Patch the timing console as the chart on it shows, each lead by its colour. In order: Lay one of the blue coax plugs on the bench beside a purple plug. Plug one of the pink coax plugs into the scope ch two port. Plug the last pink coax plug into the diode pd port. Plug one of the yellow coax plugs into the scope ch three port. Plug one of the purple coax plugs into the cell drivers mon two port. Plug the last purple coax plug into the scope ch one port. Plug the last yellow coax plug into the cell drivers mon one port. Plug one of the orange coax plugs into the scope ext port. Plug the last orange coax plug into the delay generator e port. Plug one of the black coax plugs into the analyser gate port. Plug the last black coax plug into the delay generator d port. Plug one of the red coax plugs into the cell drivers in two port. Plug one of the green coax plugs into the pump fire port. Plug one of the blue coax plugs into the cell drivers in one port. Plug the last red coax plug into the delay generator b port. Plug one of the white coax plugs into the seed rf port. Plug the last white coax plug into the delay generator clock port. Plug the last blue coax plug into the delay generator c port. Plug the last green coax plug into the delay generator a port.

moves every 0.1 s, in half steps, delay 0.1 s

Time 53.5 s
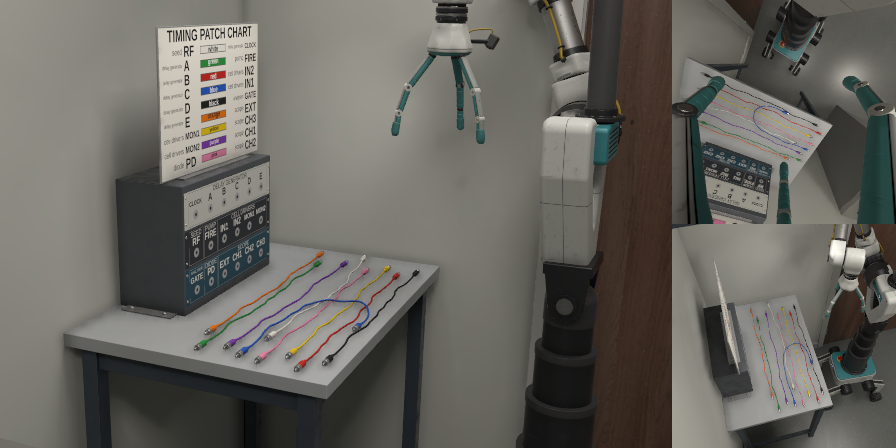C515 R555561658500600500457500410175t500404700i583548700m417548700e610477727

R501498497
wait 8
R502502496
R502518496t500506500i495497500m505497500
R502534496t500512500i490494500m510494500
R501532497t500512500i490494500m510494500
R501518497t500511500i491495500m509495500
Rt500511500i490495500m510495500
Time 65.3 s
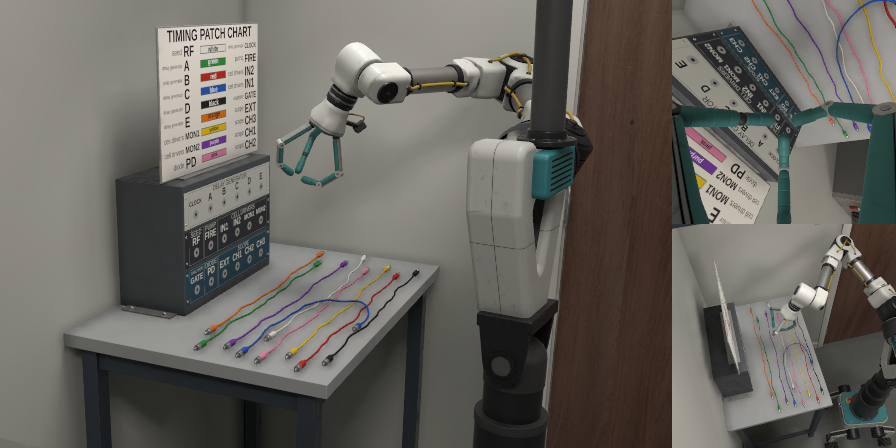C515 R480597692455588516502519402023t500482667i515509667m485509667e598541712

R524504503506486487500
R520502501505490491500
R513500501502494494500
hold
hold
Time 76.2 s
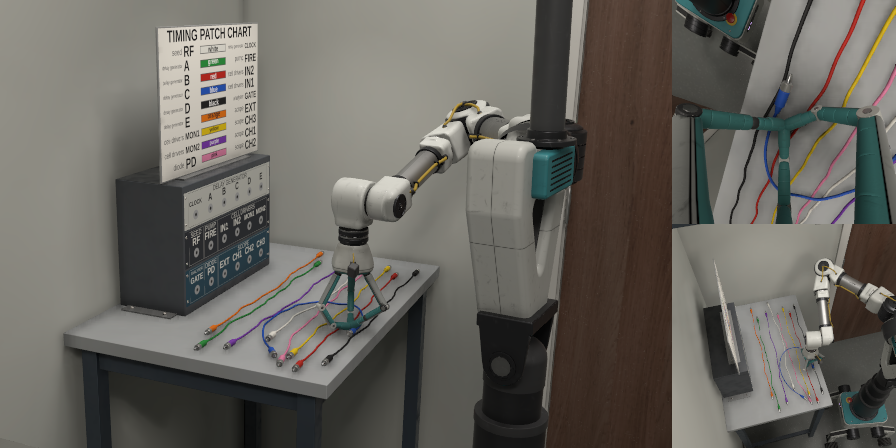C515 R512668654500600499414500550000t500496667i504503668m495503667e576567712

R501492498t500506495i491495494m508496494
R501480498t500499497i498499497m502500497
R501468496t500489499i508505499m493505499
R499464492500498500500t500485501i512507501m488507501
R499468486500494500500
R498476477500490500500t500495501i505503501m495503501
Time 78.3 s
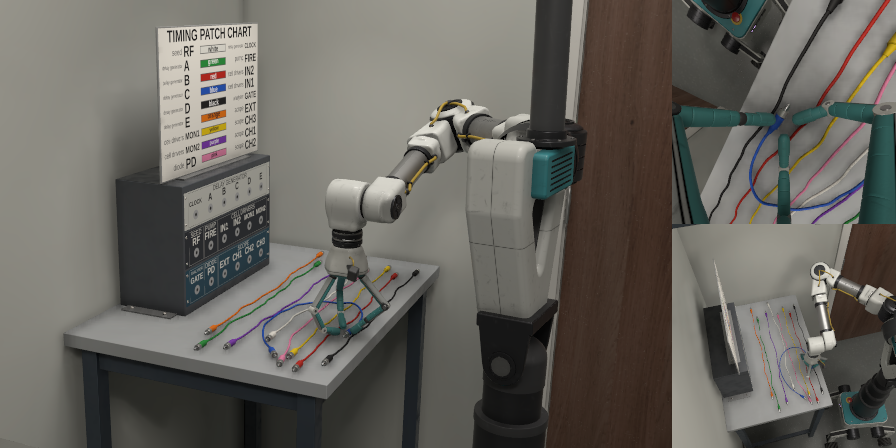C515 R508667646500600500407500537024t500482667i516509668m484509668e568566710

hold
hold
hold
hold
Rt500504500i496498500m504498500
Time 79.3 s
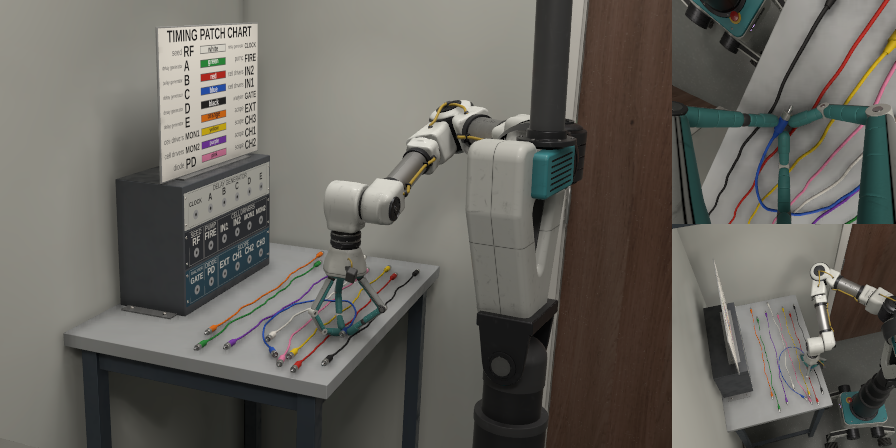C515 R508667647500600500407500537014t500485668i510507668m488507667e567566710

Rt500506497i496497497m504497497
Rt500508496i493495496m505497496
Rt500506497i493496497m506497497
Rt500504499i496498499m503498499
Rt500497504i502502504m498501504
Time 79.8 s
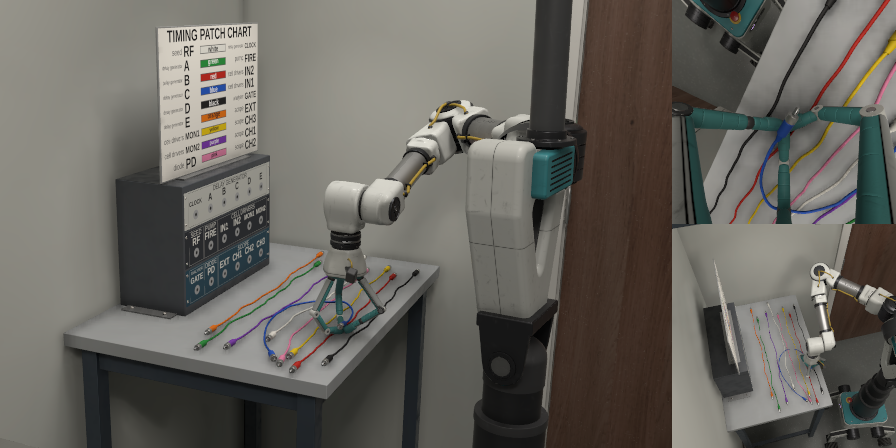C515 R508668647500600500407500537000t500493664i505502664m494503664e567567710

Rt500501503i498499503m501499503
Rt500502502m502499502
Rt500505501m504498501
Rt500505500i497499500m504498500
Rt500503497i495497497m504498497
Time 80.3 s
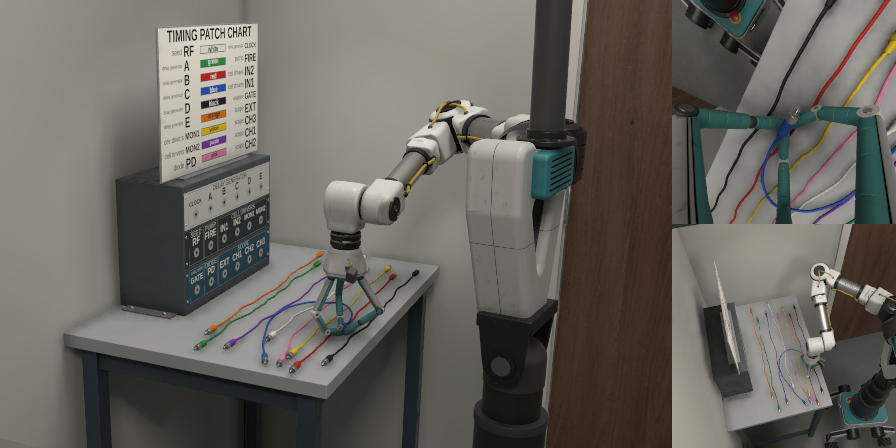C515 R508668647500600500407500537000t500494668i505503668m494503668e567567710

Rt500505496i492495495m507496495
Rt500502497i495497496m504498496
Rt500495499i503502498m497502498
Rt500489500i510506499m491506499
Rt500489501i511507501m490506501
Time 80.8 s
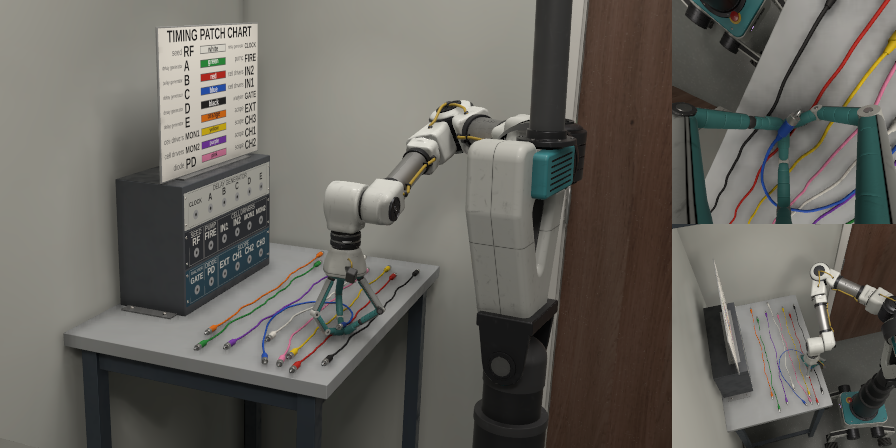C515 R508668647500600500407500537003t500491666i506503666m493504666e567567710

hold
Rm497502501
Rm498501501
hold
hold
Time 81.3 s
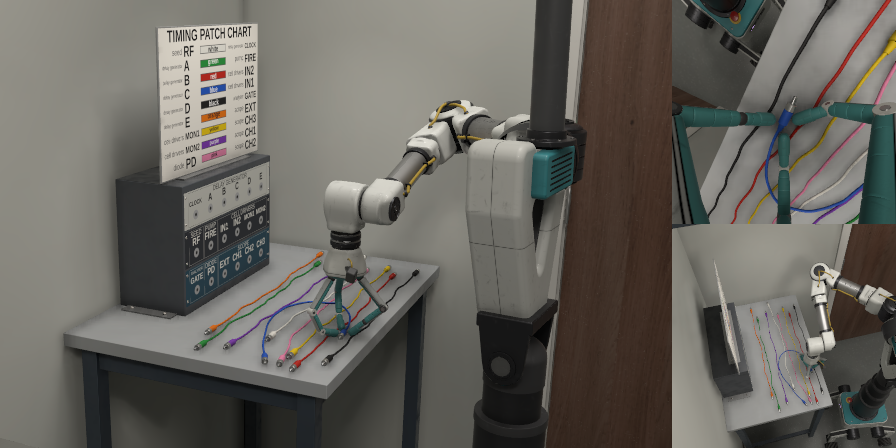C515 R508668647500600500407500537023t500482668i516509668m485509667e567567710

R500498494500492500500
R498498490500486500500
R496498489500480500500
R496500489500480500500
R497500492500484500500
hold
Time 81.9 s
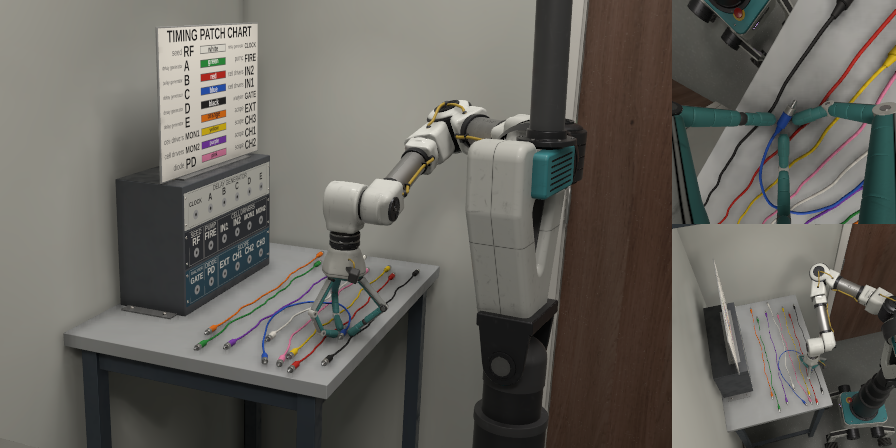C515 R507668645500600500404500528024t500482668i516509668m483509668e566566709

hold
hold
Rt500503500i497498500m503500500
Rt500505500i495497500m505498500
Rt500505500
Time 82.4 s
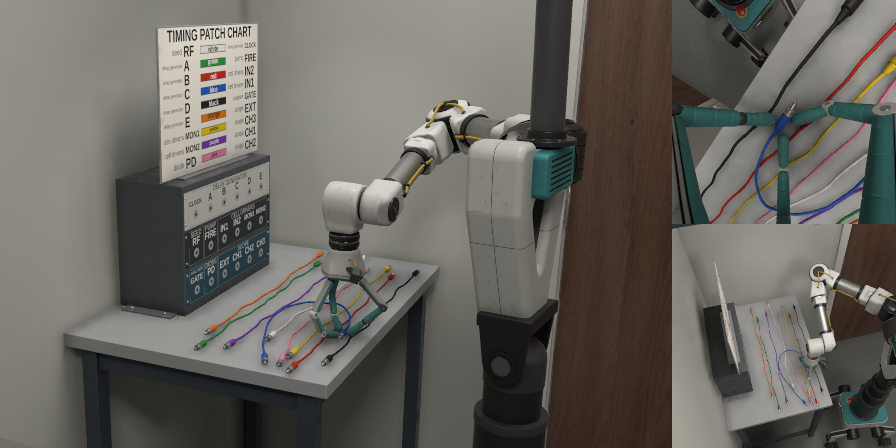C515 R507668645500600500403500524023t500483668i515509668m483509667e566566709

Rt500500499i499499500m504498500
Rm504498500
Ri501500499m504498500
Rt500503499i497498498m501499499
Rt500506498i493496496m503498497
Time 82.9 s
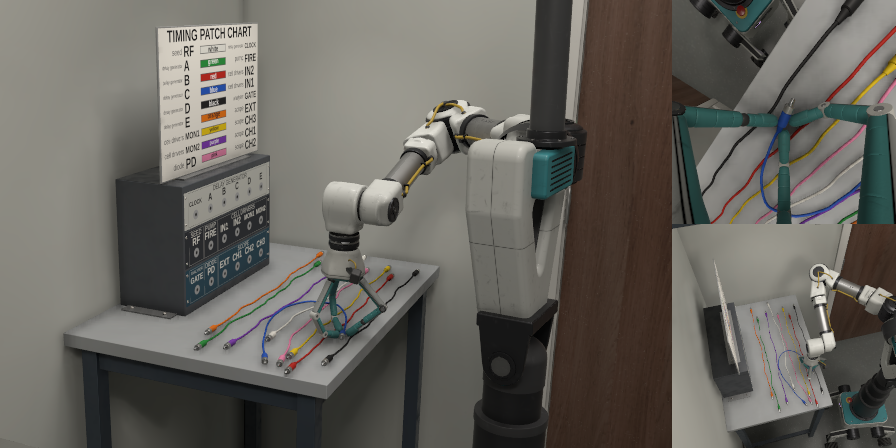C515 R507668645500600500403500524014t500485667i512507668m490506667e565566709

Rt500509496i490494495m506496495
Rm506496496
Rt500508496m506495497
Rt500508496i496493497m504495498
Rm503495498
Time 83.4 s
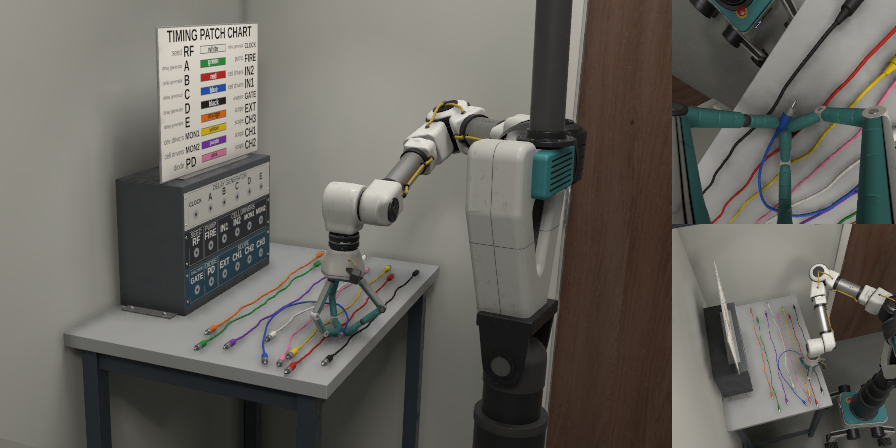C515 R507668645500600500403500524007t500487666i506507666m494506665e565566709

hold
hold
R503484500500498500500t500512494i493491494m506493495
R505468504500494500500t500512493i493490494m507492495
R508448515500486500500t500512493
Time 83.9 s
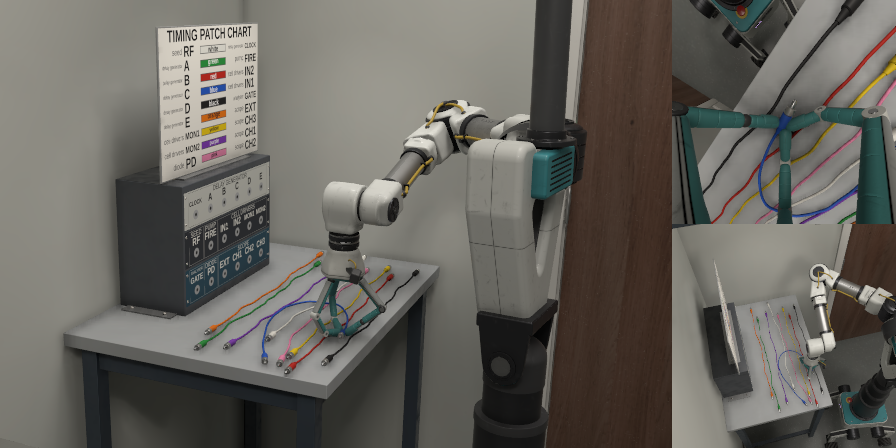C515 R507667645500600500403500524007t500487666i506506666m494505665e566566709

R512436526500476500500i493489494m506492495
R520426541501464498500
R528420556501452498500e579446519
R533416569501440498500e596448517
R536418577500434500500
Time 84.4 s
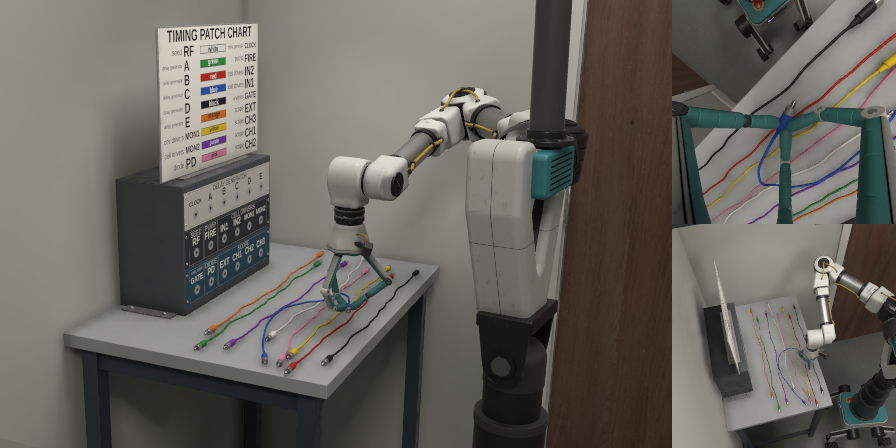C515 R510655652500600500400500505006t500488666i505506666m495505665e575558712

R535426578500430500500
R534436577501428498500i494488493m505491495
R529450576501428498500
R524460576501428498500
R521468577501428498500e568496498
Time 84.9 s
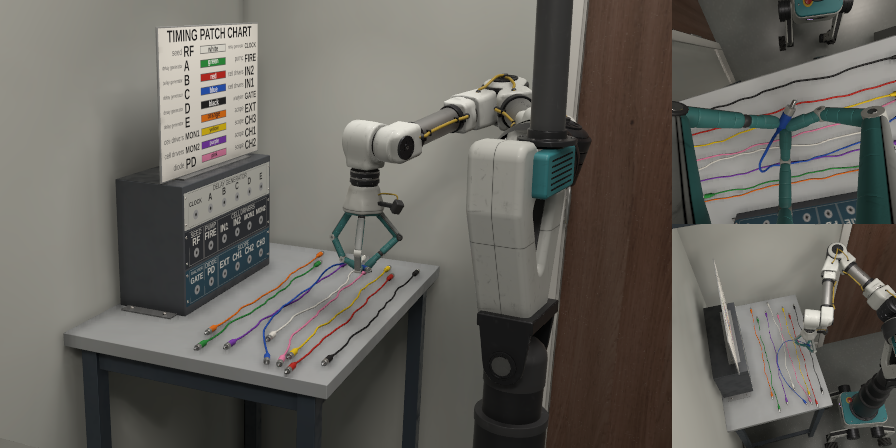C515 R517640669499600500410499457005t500488666i506506666m495505665e595552714

R521472577501428498500
R519474575501428498500
R518478577501428498500
R512486577500428500500m504491496
R508494579500428500500
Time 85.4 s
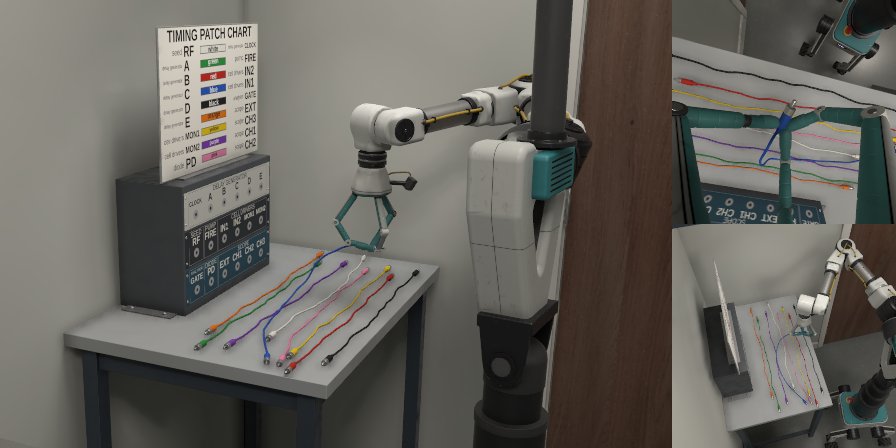C515 R522635685500600500443500418005t500488666i506506666m495505665e608552714

R501504581502428501500
R497508580503428500500i495487493
R494512580503428500500e508506499
R494512580503428500500e506502500
R493516581502428501500
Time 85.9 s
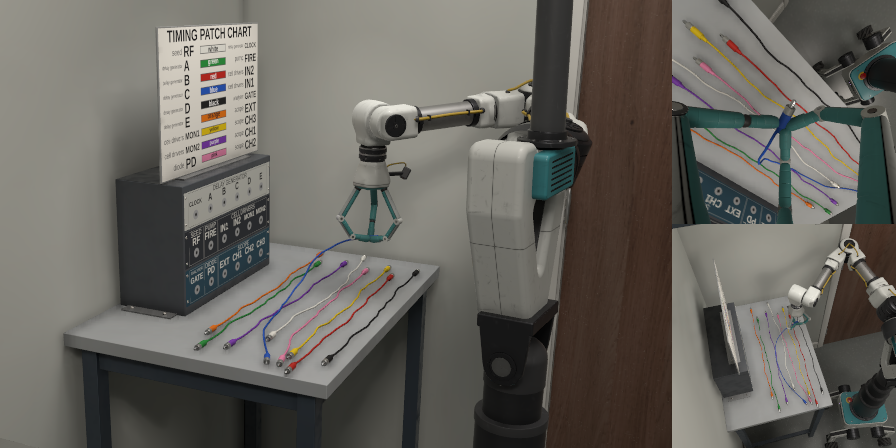C515 R522636703500600500492500400005t500487666i506505666m495505665e613555713

R490520581502428501500m502491496
R486530583500428500500
R482536585500428500500
R479542585502428501500
R477546584502430501500e465508501
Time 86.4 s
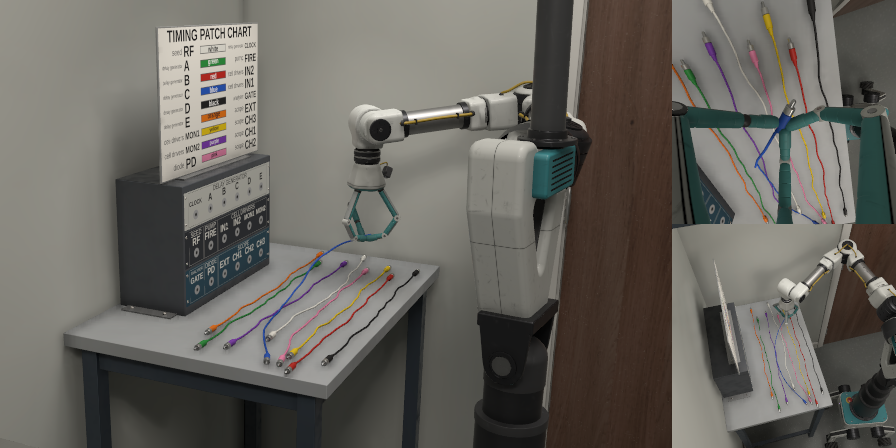C515 R520641721501600499542499409005t500487666i506505666m495504665e610556714

R479548579503432500500e459506504
R478550574503436500500i496487494
R479552564502442501500
R481552555502448501500
R483552547502452501500
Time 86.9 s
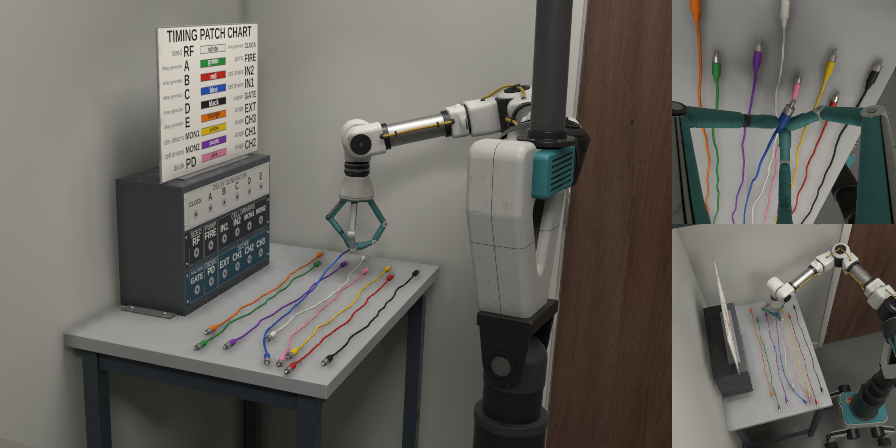C515 R515652738501600499580499439005t500487666i506505666m495504666e601558715

R484548539502458501500
R490534526502470501500
hold
hold
hold
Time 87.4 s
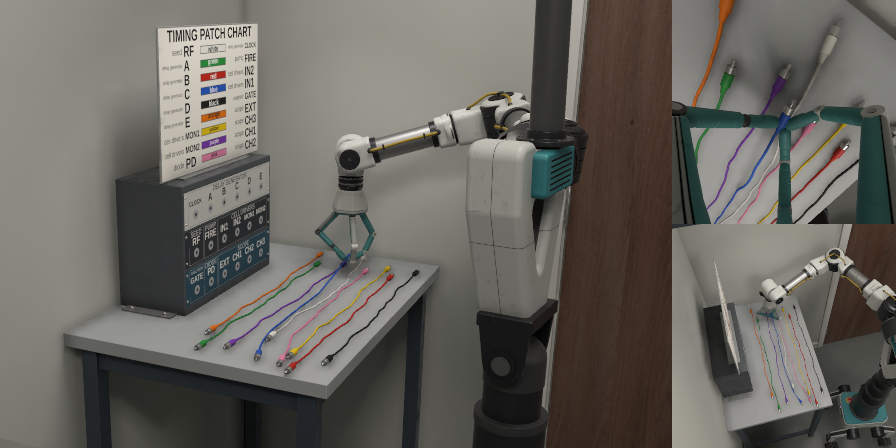C515 R512661746501600499593499463005t500487666i506505666m495504666e595561715

hold
hold
R498508496
R495518496
R495526496502500501500
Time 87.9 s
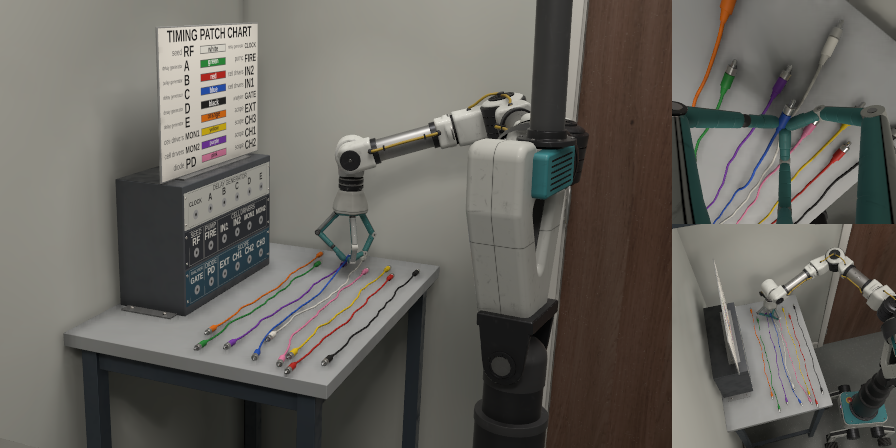C515 R512662746500600500593500463005t500487666i506505666m495504666e595562715

R495524496
R498518496
R498514496
hold
hold
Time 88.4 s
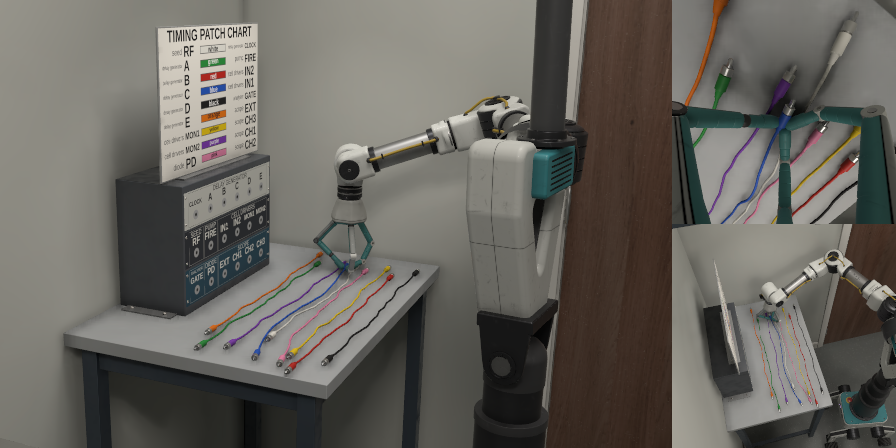C515 R511667746500600500593500463005t500487666i506505666m495504666e593564715

hold
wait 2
Rt500510495i496493495m502494497
Rt500503498i499497498m500497499
Rt500499500i501500500m499500500
Rt500499500i501500500m499501500
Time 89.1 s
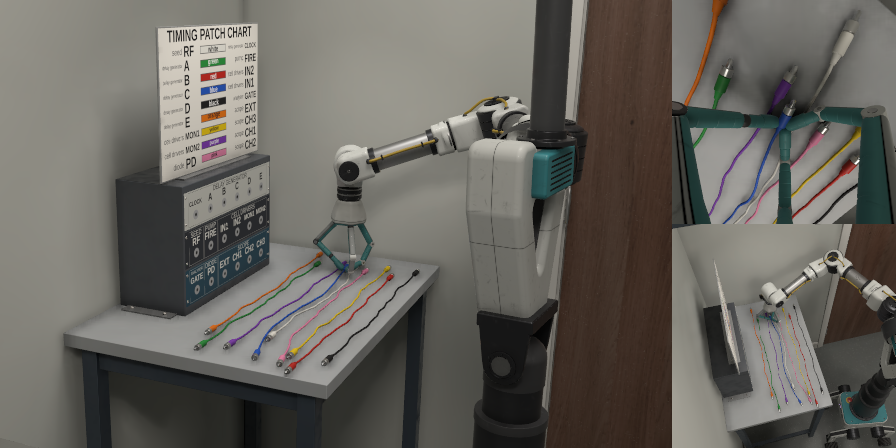C515 R511667746500600500593500463006t500487666i506505666m495505666e593564715

Rt500499500i502501500m498501500
Rt500498500i502501500m497501500
Rt500494500i507503500m493503500
Rt500494501i508504501m491504501
Rt500497501i507503501
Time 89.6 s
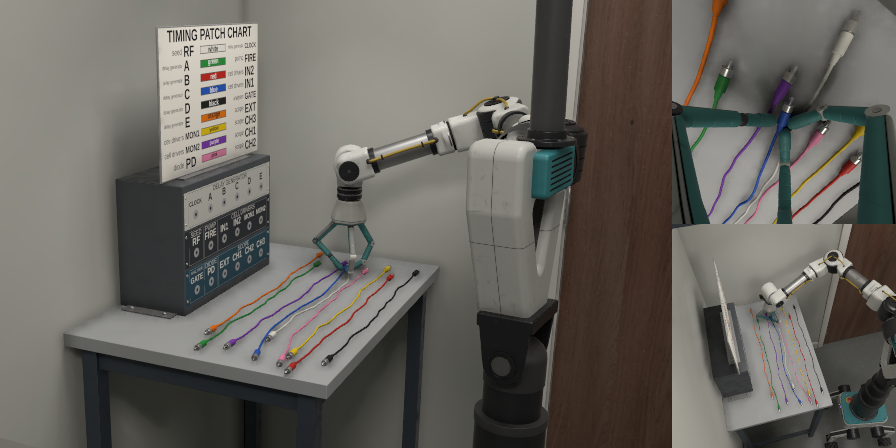C515 R511667746500600500593501463015t500482666i510507666m491507666e593564715

Rt500501501m496502501
hold
Rm499500501
hold
hold
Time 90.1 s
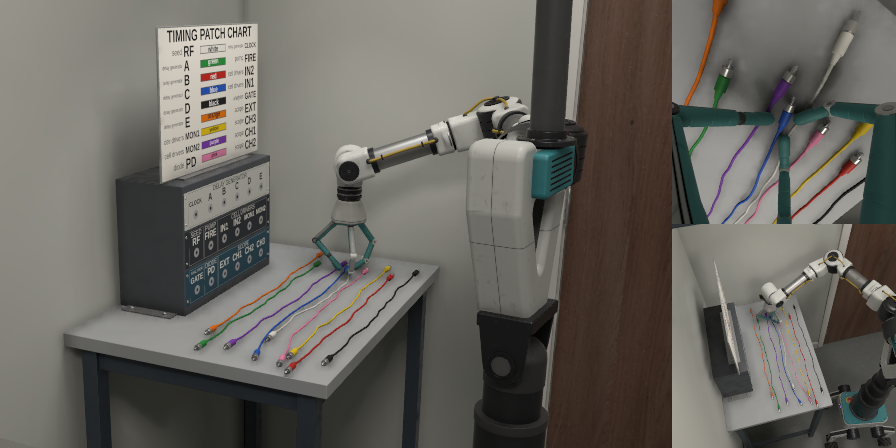C515 R511667746500600500593501463026t500480667i517510667m483510667e593564715

hold
Rm499500500
R501492496i500499500m500499500
R501472496500506500500t500503498i497498498m503498498e500488500
R503454497500514500500t500501500i500499500m501500500e506478500
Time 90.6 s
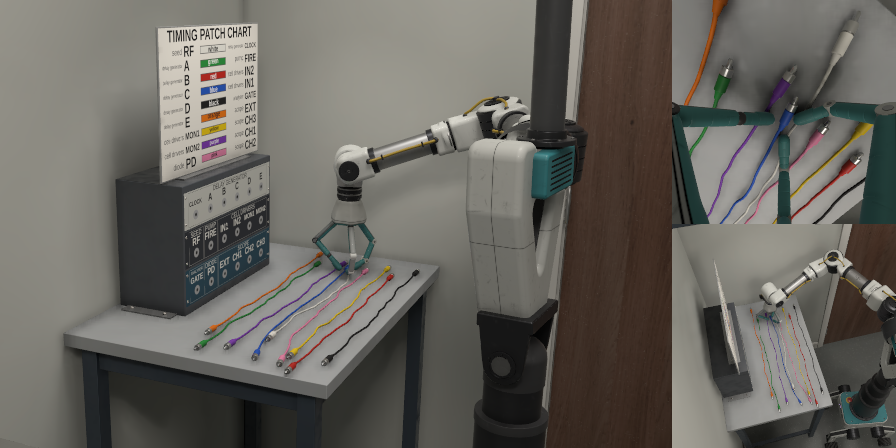C515 R511667746500600500593500463026t500480668i517510667m483510667e593564715

R505450497500528500500t500503499i497498499m503498499e511480499
R510460495500542500500t500500501i500500501m499500501e510488501
R510474495500556500500
R511484496500566500500i501501501m499501501
R511488496500570500500
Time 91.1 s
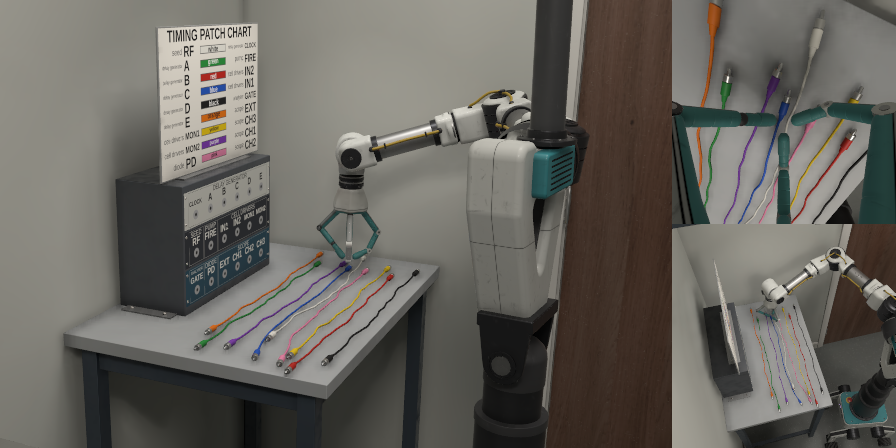C515 R512660745499600500583501444022t500483667i515508667m485508667e596560715

R512490495500572500500
R511490496500572500500
R511492496498572499500e503496500
R511490496498572499500e500492500
R511490496500572500500
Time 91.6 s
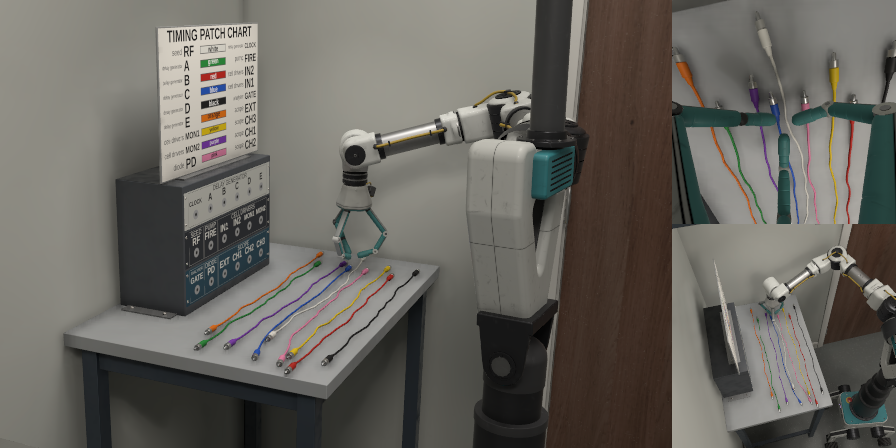C515 R514658745500600500544500410023t500482667i515509667m484509667e598560715

R510490498501572498500
R510490498501572498500
R510490498500572500500
R510490498500572500500
R511490496500570500500
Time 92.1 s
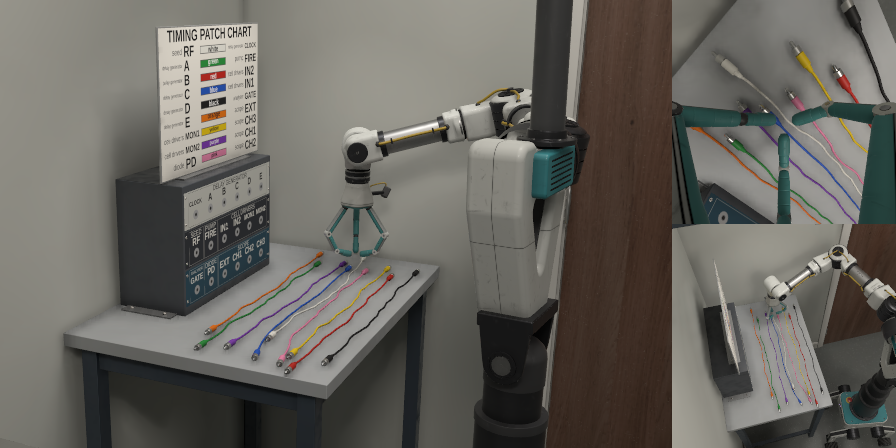C515 R516657745500600500493500400023t500482667i515509667m484509667e600559715

R510490498500570500500e506494500
R510490498500572500500
R511490499500572500500
R511490499500572500500
R511490499500572500500
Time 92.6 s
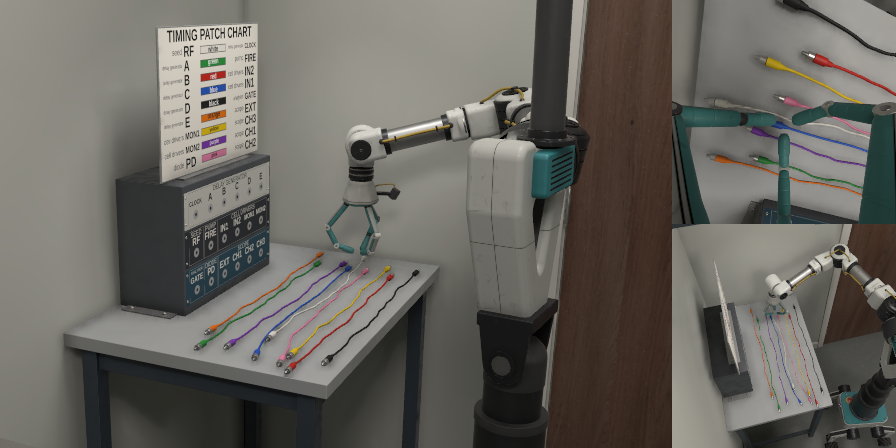C515 R518655745500600500444500417023t500482667i515509667m484509667e602559715

R511490499500572500500
R511492499500572500500
R511490499500572500500e508498499
R513490501501572498500e506494500
R513490501501570498500
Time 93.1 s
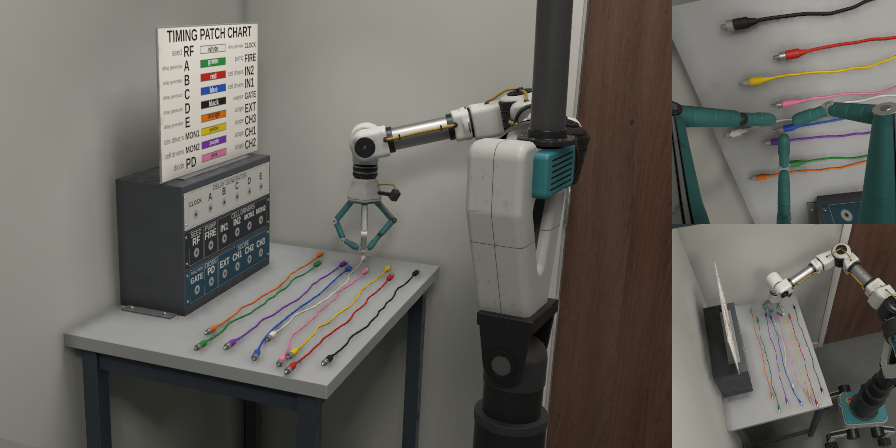C515 R520654746500600500410500456023t500482667i515509667m484509667e604559715

R513490501500570500500
R513492501502572501500
R513490501502572501500
R514490499500572500500
R513490501500566500500e507498501
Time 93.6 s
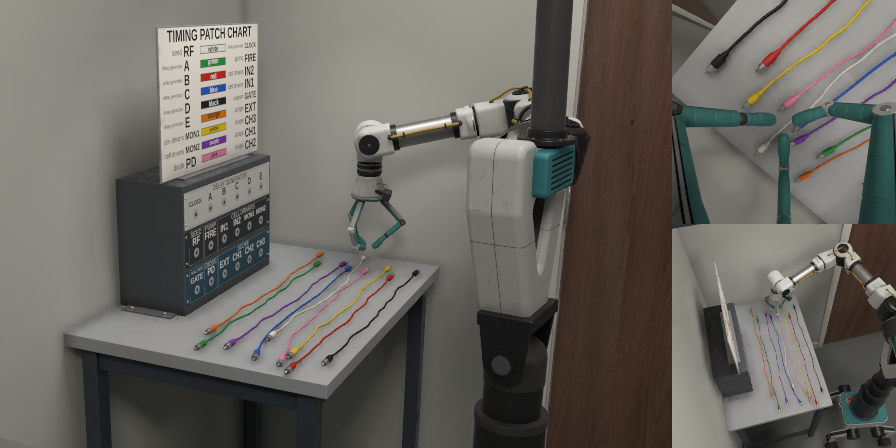C515 R523653747500600500400500507023t500482667i515509667m484509667e607558714

R510494498500546500500e503496500
hold
R503496497
hold
hold
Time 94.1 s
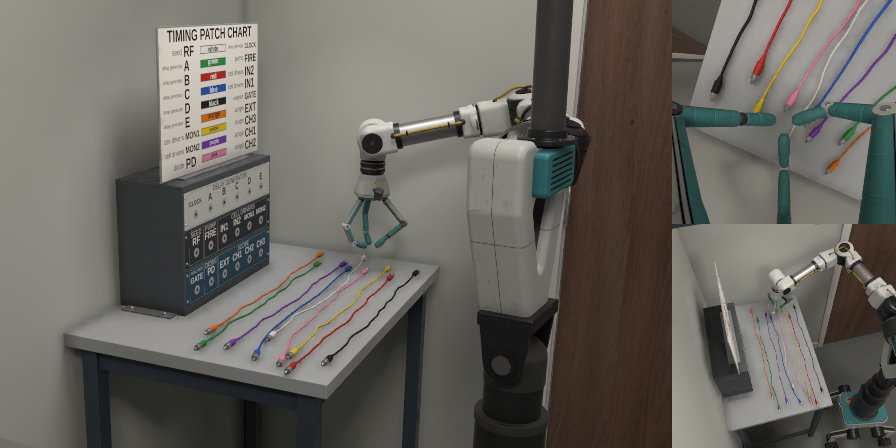C515 R524652747500600500407500536023t500482667i515509667m484509667e608558714

R491518486
R483542474
R476560466
R476562466500498500500
R484552476
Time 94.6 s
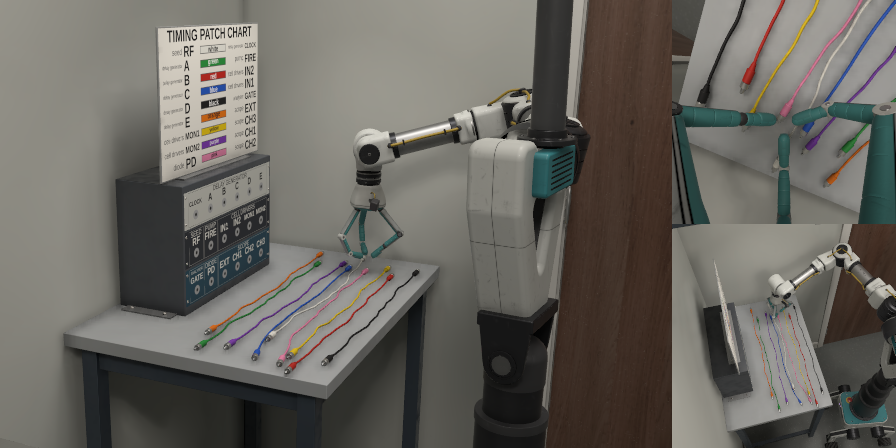C515 R522659744500600500407500536023t500482667i515509667m484509667e606559714

R492544485
R497532492
R500524494
hold
hold
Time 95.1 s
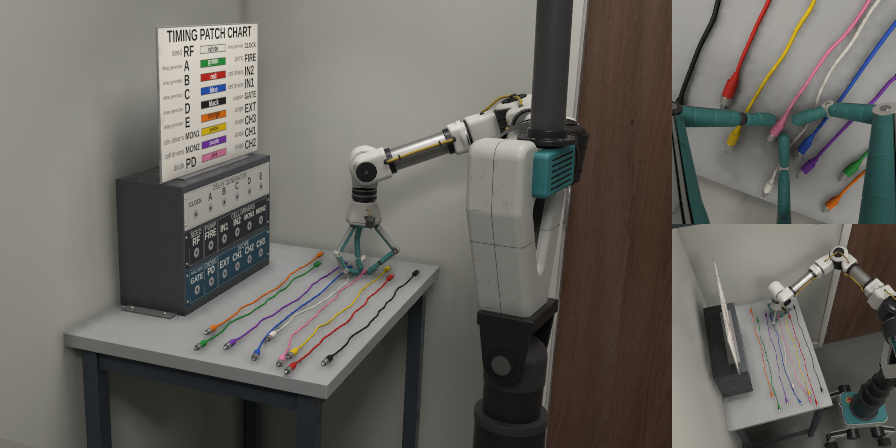C515 R520667741500600500406500535023t500482667i515509667m484509667e603562715

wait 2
Rt500505500i496498500m504498500
hold
Rt500505500i496498500m504497500
Rt500499500i496497500m500499500
Ri496497500m499500500
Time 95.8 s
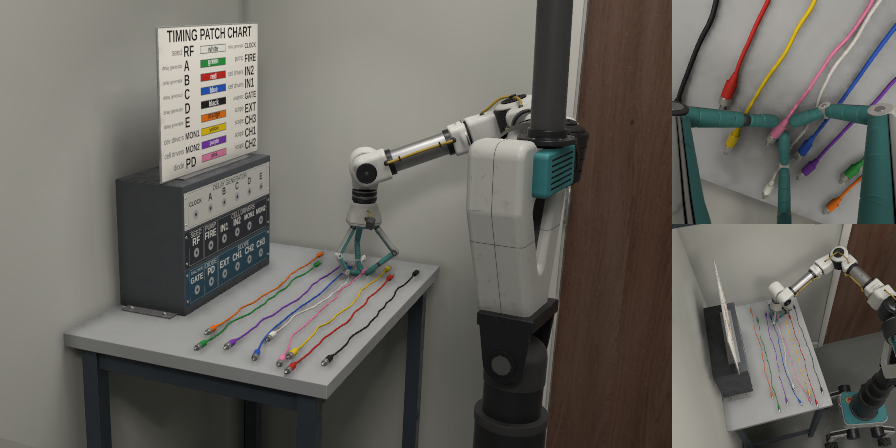C515 R520668741500600500406500535015t500487668i512507667m488508668e603563715

Rt500503499i499499499m502498499
Rt500507497i497498497m506496497
Rt500510495i494496495m510494495
Rt500509495i493495495m509494494
Ri493495496m508494495
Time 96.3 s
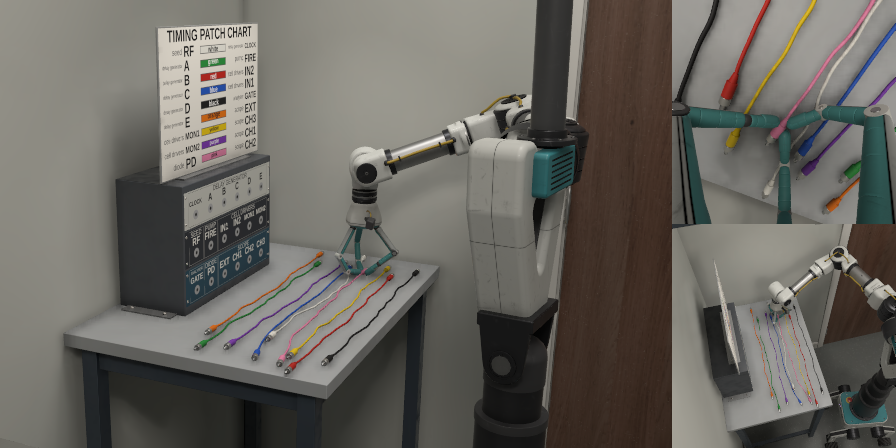C515 R520668741500600500406500535009t500488667i508506666m491507667e603563715

Rt500509496
hold
hold
R500482497500498500500t500512493i491492494m509490493
R500464497501494498500t500514492i490491493m510490492
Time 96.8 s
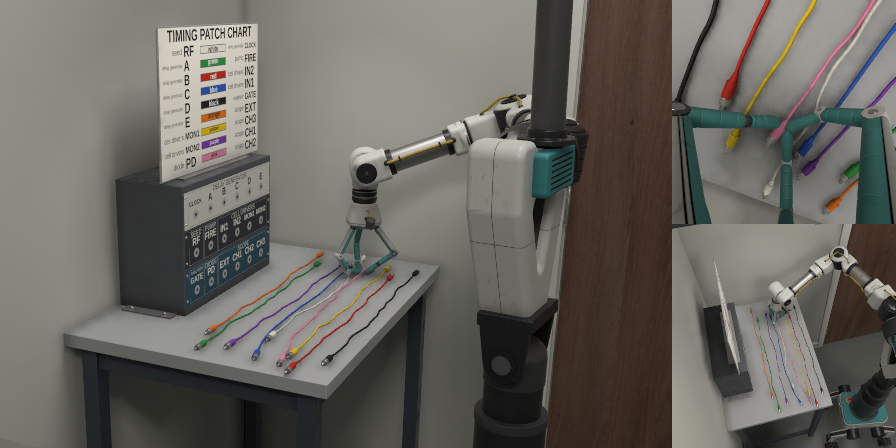C515 R520668741500600500406500535006t500489666i505506665m494508666e603563715

R493440499503486497500m511489492e494478500
R483424498504474495500
R462408501507460492500i490491493
R445398502509448492500
R431390503511440491500
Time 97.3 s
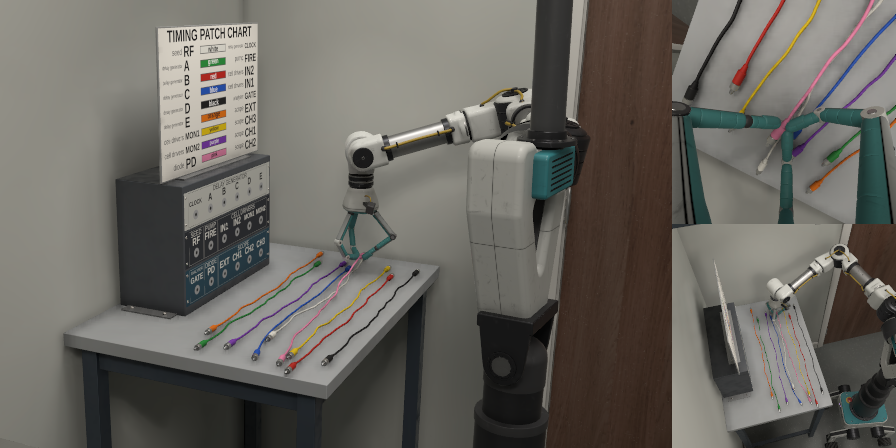C515 R518657742502600502403502523006t500489666i505506665m495508666e601558715

R425392501514434491500e432458493
R422402498515432492500e433462492
R426416494517430493500e440462490
R430442489515430495500
R434464485517430496500
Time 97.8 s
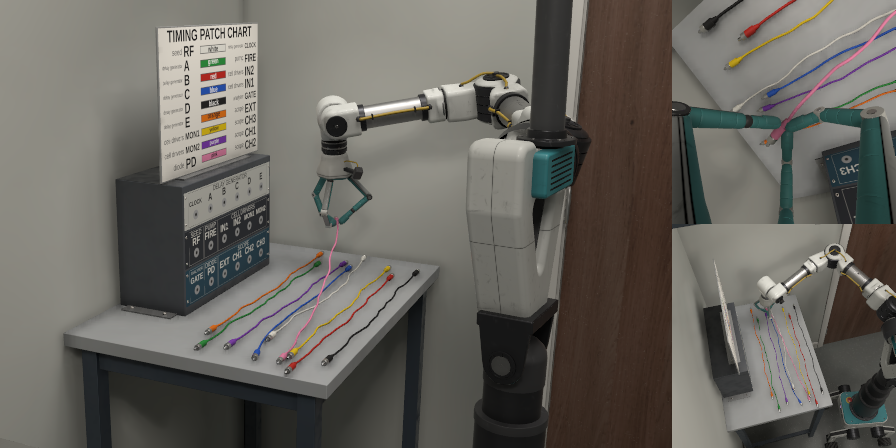C515 R502636743505599513403508477006t500489666i504506665m495508666e588550713

R438482480517430499500
R443494474516430500500
R451508468517430502500
R456522462516430503500e503512503
R460540457516430506500e512518505
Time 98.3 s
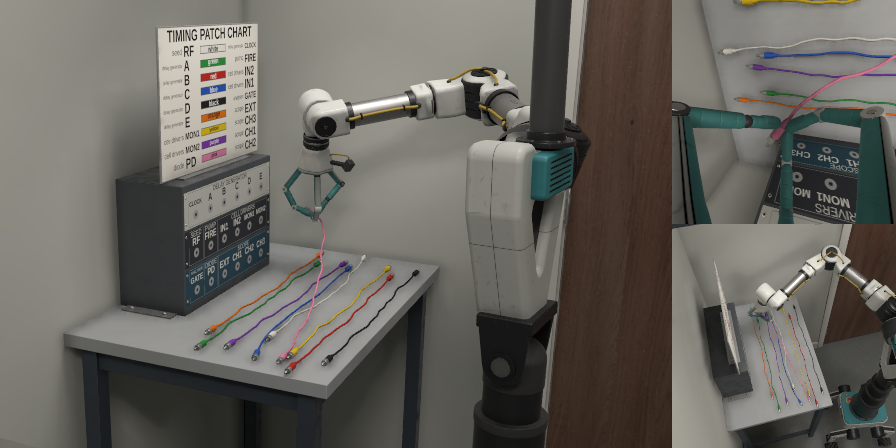C515 R489632740496597525427514434006t500489666i504506665m495508666e582549712

R462554456515432507500
R456568453513432509500
R450574457513432509500
R444576464511440509500
R441574473509452508500
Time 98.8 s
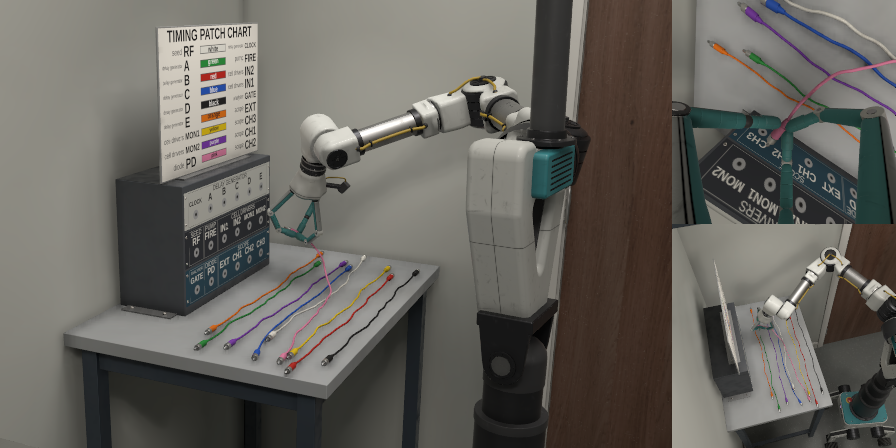C515 R478643732478593529467521408005t500489666i504506665m495508666e583554713

R444570488506468505500
R449564501503482503500e454530492
R458554509e453524491
R465542509e458520490
R478526504
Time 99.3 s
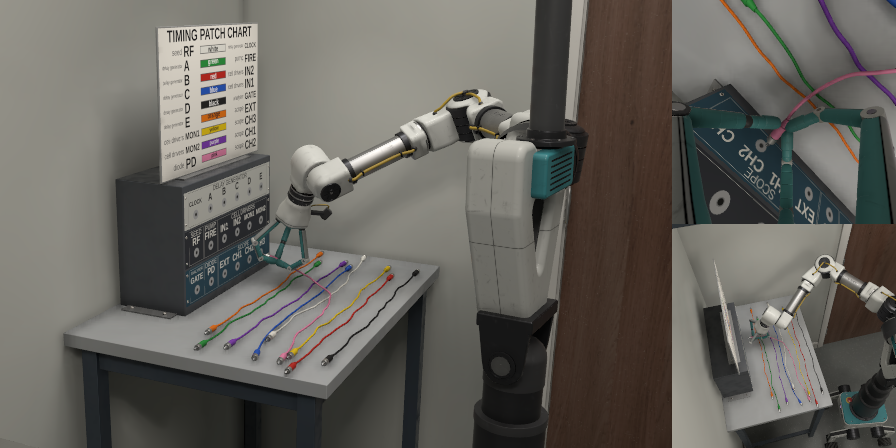C515 R466658730469591527488524404005t500489666i504506665m495508666e575561712

hold
hold
hold
R496498499
R490498502t500512494i492492494m509490493
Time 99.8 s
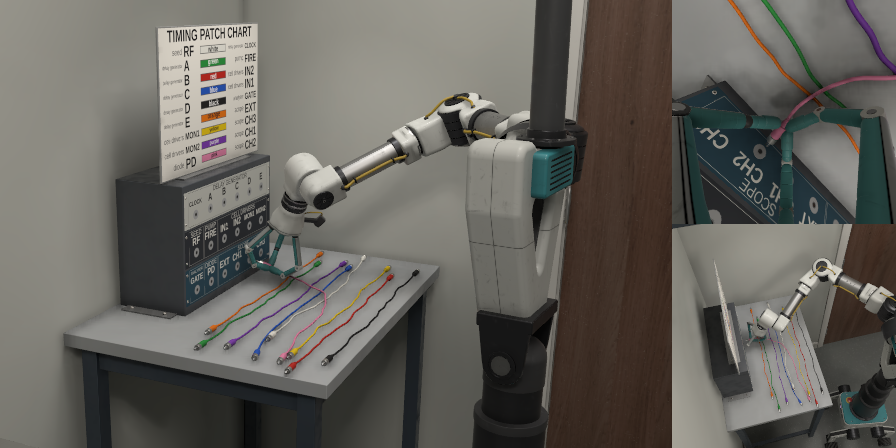C515 R463662731469591526488524404005t500489666i504506665m495508666e572563711

R483498504t500511495i493493495m508491494
R483498504t500510495i494493495m507491494
R485496502i494493496m506492495
R487492499t500510496i495494496
R492490501499500502500
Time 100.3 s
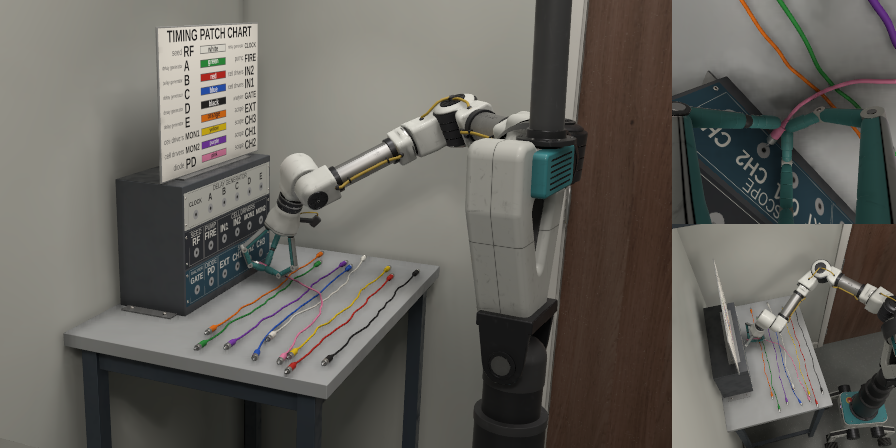C515 R460662732469591526488524404006t500489666i504506665m495508666e569563711

R494488500t500509496
R496486502500500503500
R499484502m505492496
R500482500502498504500i495494496
R500480497503498505500m504492496
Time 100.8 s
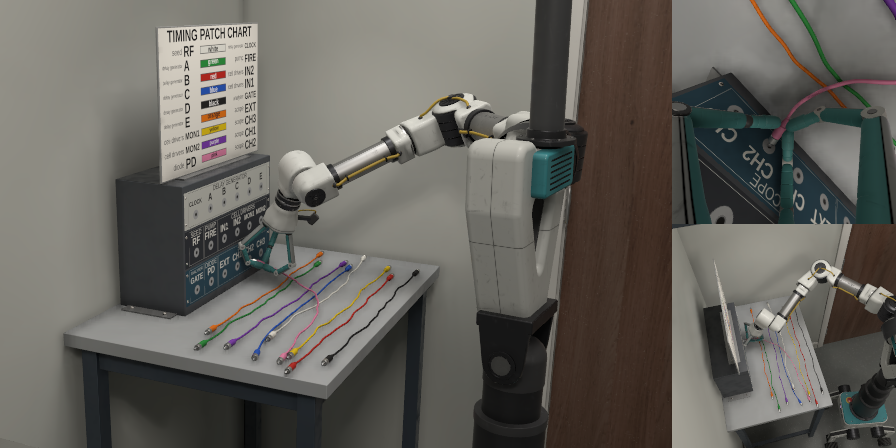C515 R459661733468591526488523404006t500489667i505506666m496508666e569563710

R499482492503496505500
R496484489503496503500
R495488485504492501500
R493492483507488501500
R492494485510488506500
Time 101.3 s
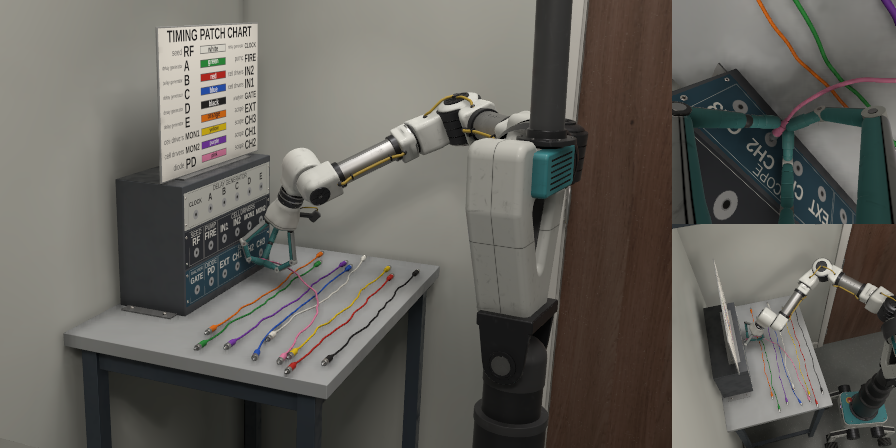C515 R459658732465590527490525404006t500489667i506506666m496508667e571562711

R492496488509490511500
hold
R495496493
hold
R495494493502498501500
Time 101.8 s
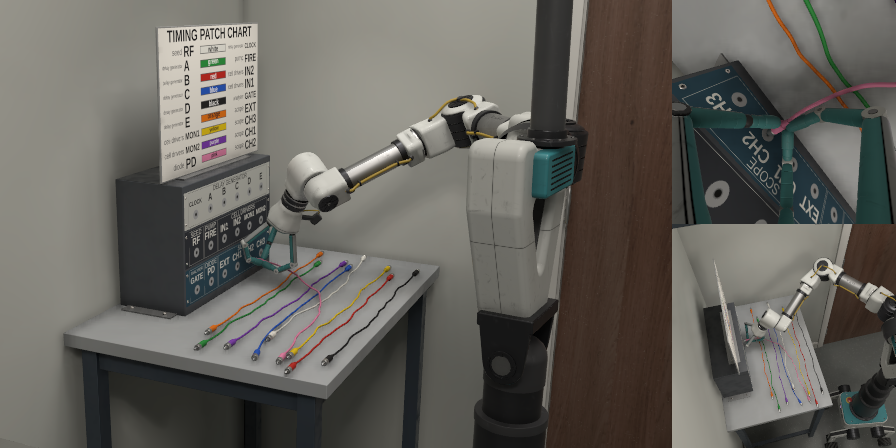C515 R458658731459587529494529405006t500489667i505507666m496508667e574564712

hold
hold
hold
R492494493t500515491i488489491m511488490
R489494491t500522485i480485484m519484483
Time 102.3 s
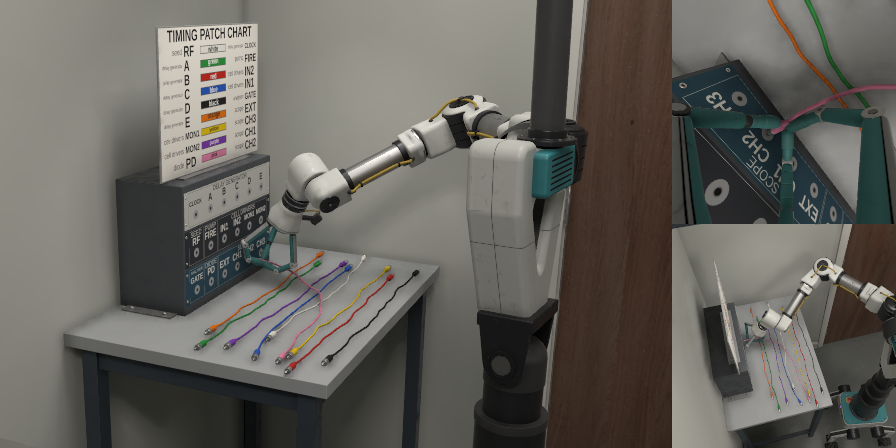C515 R458658731458586529494530405006t500489667i505507666m496508667e574564712

R487494491t500524484i478484482m521482481
R485492493
R482492493
R481492494
R478492494
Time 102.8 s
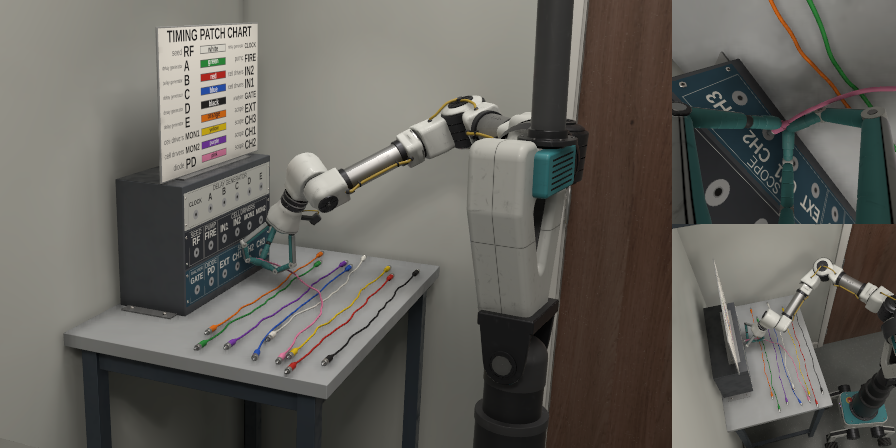C515 R457658731459586529494529405006t500490666i505507666m496509666e574564712

R478492494
R478492494
hold
hold
R489494491t500522485m521483481e491492498
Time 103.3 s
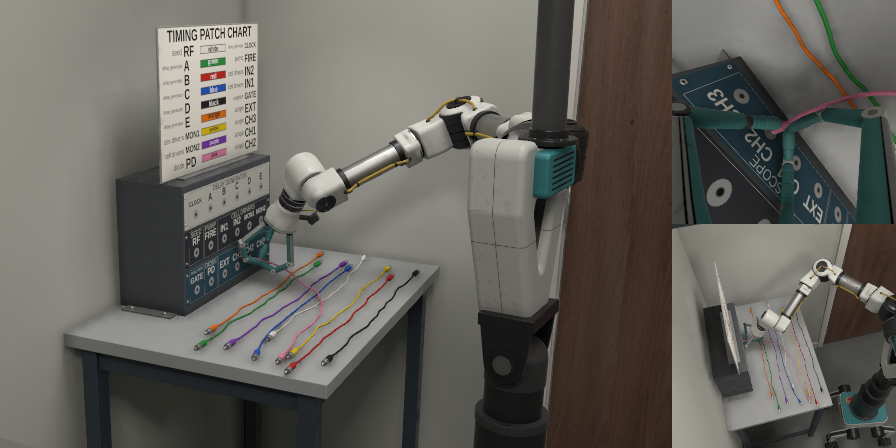C515 R456658732459586529494529405006t500490665i505507666m497509666e572564711

R491494489t500516490i485487488m514487487e498492499
R495494488t500503498i499495497m500495497
R499492486t500493502i509501501m490501501
R503492487500500500500t500492502i511502502m488502501
R513492488498502499500t500493502i512503503m490502502
